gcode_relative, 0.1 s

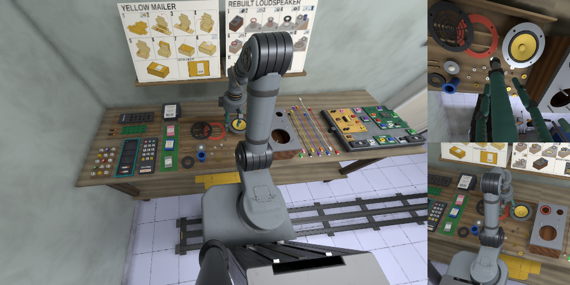R 507 18 984, 1 0 -100, 79 -62 0, 71. Base. Camera 8 161 1613, 52 -5 -85, -10 -100 0

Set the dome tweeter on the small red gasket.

G91 G1 X-6.0 Y21.2 Z-5.7 A-0.1 B0.2 C-2.7 S71.5
